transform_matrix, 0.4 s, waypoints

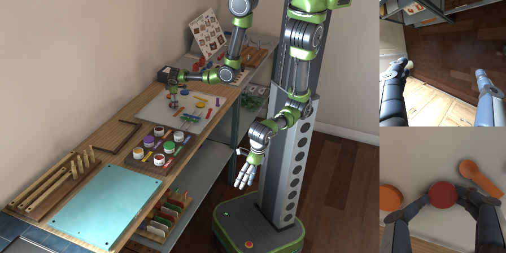R 301 -585 20, 0 2 -100, 23 97 2, 49, tips 0 -34 144, 12 33 146, -12 32 146. L 385 357 166, 50 24 -83, -69 -46 -55, 126, tips 0 75 145, 12 -74 147, -12 -74 147. Base. Camera 1135 1395 1305, -36 -75 -56, -90 43 0
right matrix: -0.974 0.228 0.005 0.301 0.228 0.973 0.017 -0.585 -0.001 0.017 -1.000 0.020; gripper: 0.049; thumb: 0.000 -0.034 0.144; index: 0.012 0.033 0.146; middle: -0.012 0.032 0.146
left matrix: 0.516 -0.693 0.504 0.385 -0.854 -0.463 0.238 0.357 0.068 -0.553 -0.830 0.166; gripper: 0.126; thumb: 0.000 0.075 0.145; index: 0.012 -0.074 0.147; middle: -0.012 -0.074 0.147
base: 0.000 0.000 0.000

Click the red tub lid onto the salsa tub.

right matrix: -0.974 0.228 0.005 0.301 0.228 0.973 0.022 -0.583 0.000 0.023 -1.000 0.043; gripper: 0.034; thumb: 0.000 -0.010 0.138; index: 0.012 0.014 0.142; middle: -0.012 0.014 0.142
left matrix: 0.516 -0.693 0.504 0.385 -0.854 -0.462 0.238 0.357 0.068 -0.554 -0.830 0.166
base: 0.000 0.000 0.001
